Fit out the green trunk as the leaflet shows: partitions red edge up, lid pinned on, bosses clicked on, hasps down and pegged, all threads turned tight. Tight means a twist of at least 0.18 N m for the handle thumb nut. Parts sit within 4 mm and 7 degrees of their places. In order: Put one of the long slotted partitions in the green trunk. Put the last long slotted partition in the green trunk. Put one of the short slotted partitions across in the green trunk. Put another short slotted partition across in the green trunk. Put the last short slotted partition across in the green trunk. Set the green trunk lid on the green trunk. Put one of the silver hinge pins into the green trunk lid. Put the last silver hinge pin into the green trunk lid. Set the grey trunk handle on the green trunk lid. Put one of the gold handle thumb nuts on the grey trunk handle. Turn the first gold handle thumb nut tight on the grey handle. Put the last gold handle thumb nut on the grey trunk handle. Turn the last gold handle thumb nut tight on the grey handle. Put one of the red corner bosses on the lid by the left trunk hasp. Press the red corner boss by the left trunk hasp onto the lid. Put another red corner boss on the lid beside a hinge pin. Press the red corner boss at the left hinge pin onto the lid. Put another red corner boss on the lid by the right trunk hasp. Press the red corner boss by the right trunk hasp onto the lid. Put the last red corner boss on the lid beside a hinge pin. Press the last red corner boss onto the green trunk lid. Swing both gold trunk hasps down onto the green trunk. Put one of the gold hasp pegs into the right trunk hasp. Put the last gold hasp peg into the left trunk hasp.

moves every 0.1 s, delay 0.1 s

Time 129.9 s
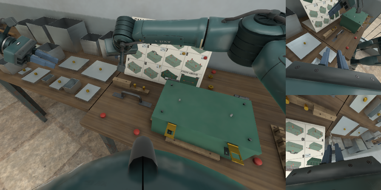C548 R480576374473574562405489472011e564528311 L418574356582557508510499401024e382541278 E500548

R559503479485519514500
R558504478485519514500
R558504478484519514500
R558503479484519514500
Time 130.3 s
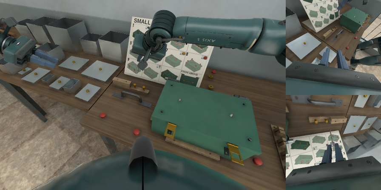C548 R505576365473581553406466505011e589529306 L418574356582557508510499401024e382541278 E500548

R558504479485519514500
R557504479485519514500
R558503479485519515500
R558503478485519515500
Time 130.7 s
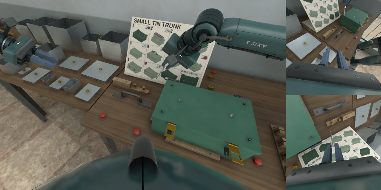C548 R527576356469585544419453535011e611533293 L418574356582557508510499401024e382541278 E500548

R558503478484519514500e537503454
R557502479484519514500
R556501480485519514500
R556502479485519514500
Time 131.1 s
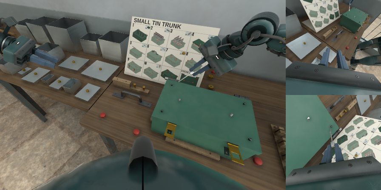C548 R555577346460586533449449569011e628535273 L418573356582557508510499401024e382541278 E500548

R556502479485518514500
R557501480485519514500
R556501480485519514500
R556501480486518514500
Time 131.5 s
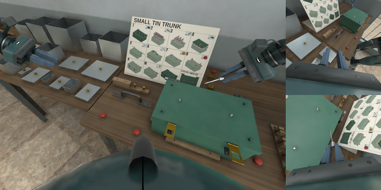C548 R580577337450583527482460590011e636537253 L418573356582557508510499401024e382541278 E500548

R556500479486518514500
R556500479485519514500
R554502481485518513500
R550509483487516512500
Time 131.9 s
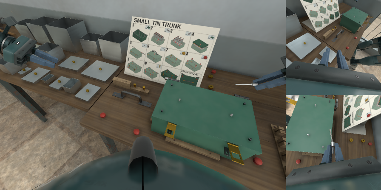C548 R604577328440576525516480597011e639537239 L418573356582557508510499401024e382541278 E500548

R541517485489514510500
R526529491493509506500
R511537497497504502500
R502534500
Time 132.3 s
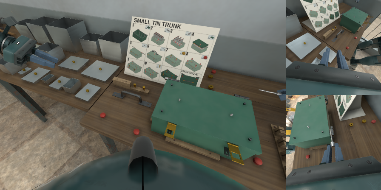C548 R622584321434570526537500593011e639537235 L418573356582557508510499401024e382541278 E500548

R500526500
R500514500
hold
hold
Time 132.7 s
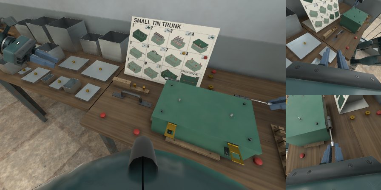C548 R622595321434570526538501593011e639538237 L418573356582557508510499401024e382541277 E500548

hold
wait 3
R497500501500501500500
R495501502
R494501502500501500500
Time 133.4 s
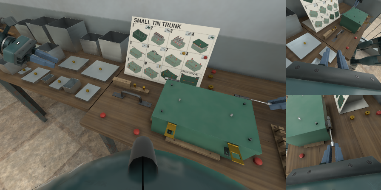C548 R622595322434571527538501592011e639538237 L418573356582557508510499401024e382541278 E500548

R495501502
R496500502
R495500502
hold
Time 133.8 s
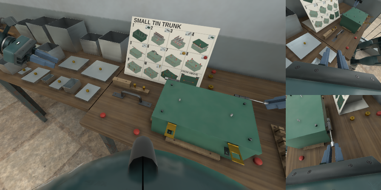C548 R620596322435571527539501592011e639538237 L418573356582557508510499401024e382541278 E500548

hold
hold
hold
R496500502
R492500503
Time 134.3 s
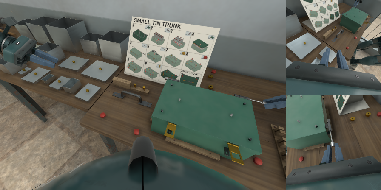C548 R619596323435571527539501592011e639538237 L418573356582557508510499401024e382541278 E500548

R490500504
R489500504
R488500505
R486500506
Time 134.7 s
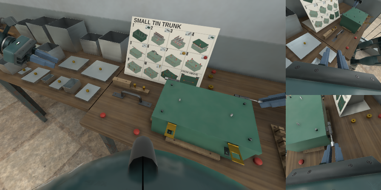C548 R615596324435571527539501592011e639538238 L418573356582557508510499401024e382541278 E500548

R487500505
R489500504
R492499504
R494499503
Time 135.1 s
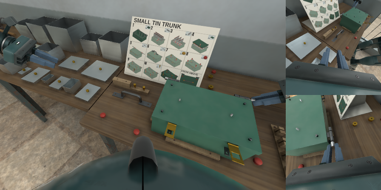C548 R610596326435571527539501592011e639538239 L418573356582557508510499401024e382541278 E500548

hold
R497500501
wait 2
R499500500
R500500500500500501512
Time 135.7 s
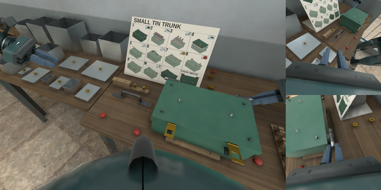C548 R609596327435571527539501592011e638538240 L418573356582557508510499401024e382541278 E500548

hold
hold
hold
hold
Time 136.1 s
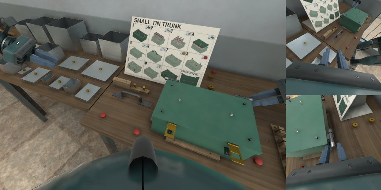C548 R609596327434570527539501592023e638538240 L418573356582557508510499401024e382541278 E500548

hold
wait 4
R507491497
R511481494500500499505
R498474498500500498500
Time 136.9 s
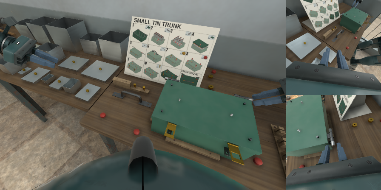C548 R611593326435570527539501592023e639538239 L418573356582557508510499401024e382541277 E500548

R479473503498500496500
R459483508497500493500
R445495510496499491500
R440501511496499490500
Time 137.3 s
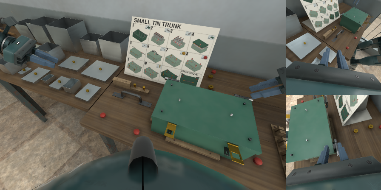C548 R599584328441577525539501592028e639537239 L418573356582557508510499401024e382541278 E500548

R439501512496500490500
R441501511496500490500
R439501511496500490500e485503551
R440501511496500491500e480499553
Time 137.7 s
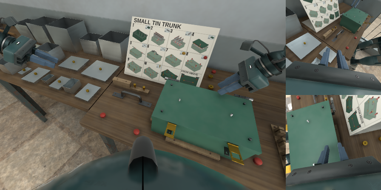C548 R572585333454587519538500593028e636540255 L418573356581557508510499401024e382541278 E500548

R440501511496500491500e472496558
R441502510496501490500e464498558
R440501511496501490500e457495558
R439501510495500490500
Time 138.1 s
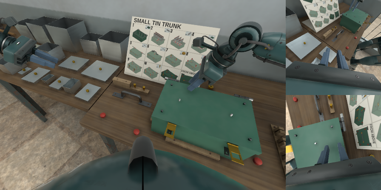C548 R546586337467594513538500592028e624540279 L418574356582557508510499401024e382541277 E500548

R441501510495500490500
R439500511496499490500
R440501510496499490500
R440501510496500490500
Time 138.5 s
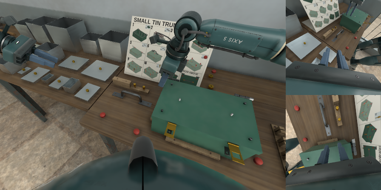C548 R520586342483598506538501593028e599535302 L418573356581557508510499401024e382541278 E500548

R441502509497500491500
R446507508497499491500
R453515508497499492500
R470529505498500495500
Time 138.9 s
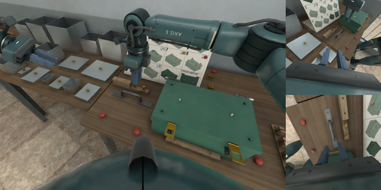C548 R496588347498600500538501593028e567533311 L418573356581557508510499401024e382541278 E500548

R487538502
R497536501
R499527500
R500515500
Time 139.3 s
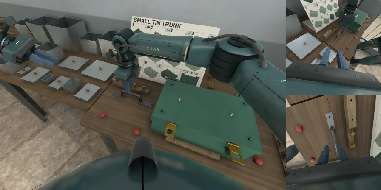C548 R490602348501600499538501592028e554540311 L418573356581557508510499401024e382541277 E500548

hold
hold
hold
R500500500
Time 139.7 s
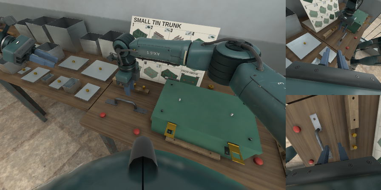C548 R490605348500600499538501593028e554542311 L418573356582557508510499401024e382541278 E500548

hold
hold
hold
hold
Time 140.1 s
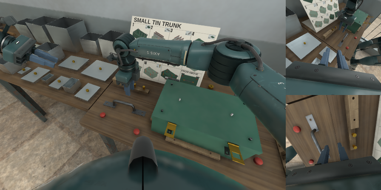C548 R490605348500600499538501593028e554542311 L418573356582557508510499401024e382541278 E500548

R496498493500499500500
R491495484500497500500
R486492475500496500500
R484493471500496500500
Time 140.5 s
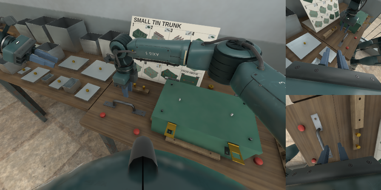C548 R487603343500600499535501594028e554541311 L418573356582557508510499401024e382541278 E500548

R488501478500497500500
R494509490
R498509497
hold
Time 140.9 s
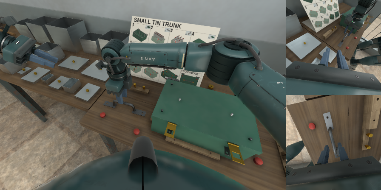C548 R483604335500600499532501595028e553541311 L418573356582557508510499401024e382541278 E500548

hold
hold
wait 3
R500508500
R500516500
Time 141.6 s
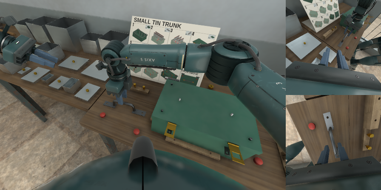C548 R483605335500600499532501595028e553541311 L418573356582557508510499401024e382541278 E500548

R500519500500499500500
R500517501
R500510500
hold
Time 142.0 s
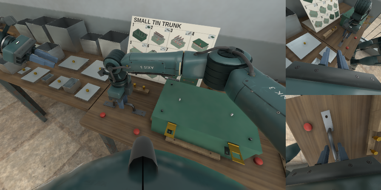C548 R483612335501600499531501595028e552545311 L418573356582557508510499401024e382541278 E500548

R500500500
R500500500500500500471
hold
hold
hold
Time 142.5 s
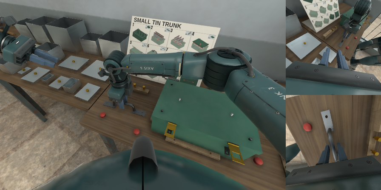C548 R483613335500600499531501595020e552546311 L418573356582557508510499401024e382541278 E500548

hold
hold
hold
hold
R500490500
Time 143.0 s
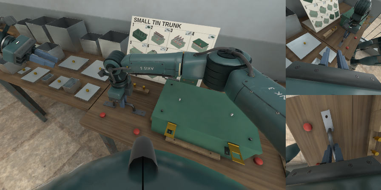C548 R483613335500600499531501595011e552546311 L418573356582557508510499401024e382541278 E500548

R500479500
R500464501
R500452500
R501444500
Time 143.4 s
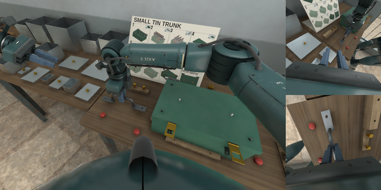C548 R483601335500600499531501595011e553541311 L418573356582557508510499401024e382541277 E500548

R505443498
R521455494500501500500
R540469490
R553485488499501500500
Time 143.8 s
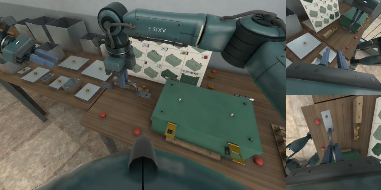C548 R490580334500600500532500595011e558529311 L418573356582557508510499401024e383541278 E500548

R557495486499502500500
R559500485
R559501485
R559501485499501499500
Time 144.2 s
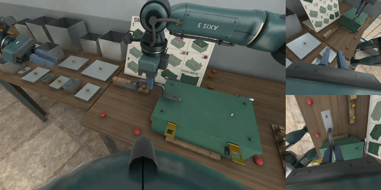C548 R514577327500600500534500594011e583528308 L418573356582557508510499401024e382541278 E500548

R560501485499502499500e556499472
R560501485500502500500
R559501485500502500500
R558501485
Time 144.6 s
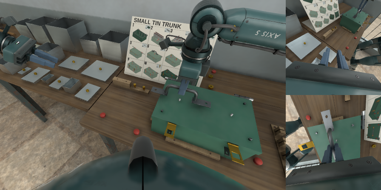C548 R537577321500600500536500593011e607528296 L418573356582557508510499401024e382541278 E500548

R552502486499501499500
R536508491
R517513496
R506510499
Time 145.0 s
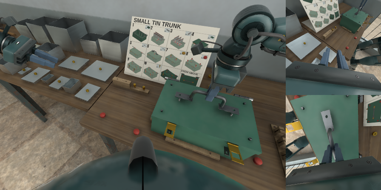C548 R558579316500600499537501593011e623531280 L418573356582557508510499401024e382541278 E500548

R502504500
hold
R499500500
hold
hold
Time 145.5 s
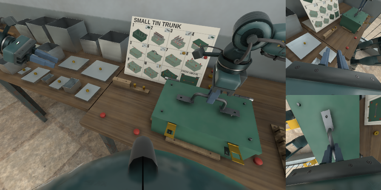C548 R559581316500600499537501593011e624532279 L418573356582557508510499401024e382541278 E500548

hold
R499502500
R499505500
R499506500
R500506500
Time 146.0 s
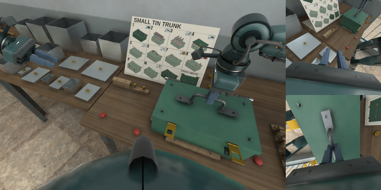C548 R559582315501600499537501593011e624533279 L418573356582557508510499401024e382541277 E500548

R500506500
R500506500
hold
R500501500
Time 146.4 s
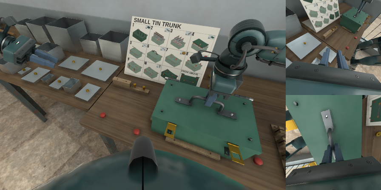C548 R559585316500600499537501593011e624534279 L418573356582557508510499401024e382541277 E500548

hold
hold
R500501500500501500517
hold
R500500500
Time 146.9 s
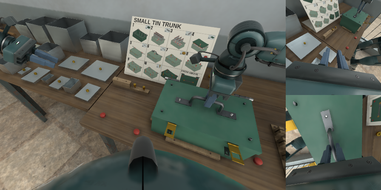C548 R559586316500600499538501592021e624534279 L418573356582557508510499401024e382541278 E500548

hold
hold
hold
R500490500
R500479500
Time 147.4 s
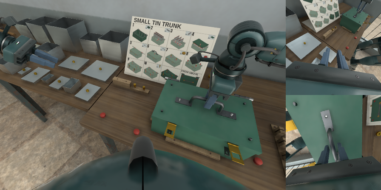C548 R559585316500600499538501592028e624534279 L418573356582557508510499401024e382541278 E500548

R500471501
R501471502500501501510e498485500
R507483510501505502500e502491496
R514497519503511503500
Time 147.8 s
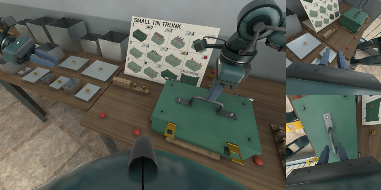C548 R559575316500600499539501592029e624530279 L418573356582557508510499401024e382541278 E500548

R517508524505513504500
R517513526505514504500
R517514525505514504500
R518514525505514503500
